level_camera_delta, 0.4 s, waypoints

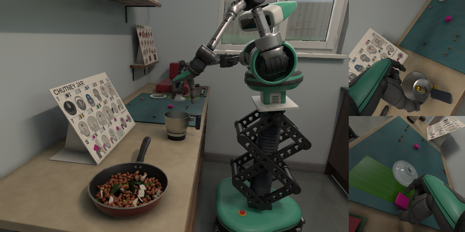R 55 408 1773, 0 100 -1, -31 -1 -95, 32, tips 15 14 124, 15 79 125, 6 44 74, -10 40 66, -21 39 60. L 44 260 1024, -1 100 -1, 82 1 -58, 60, tips 15 4 124, 15 -98 125, 7 -43 74, -10 -40 66, -21 -40 60. Base. Camera 1244, 1 32 95, 100 -3 0

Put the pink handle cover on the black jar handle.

R500513500500500500499t500500500i500500500m500500500r500500500l500500500 L500500500500500500499t500501500m500500500r500500500l499500499 B500500500
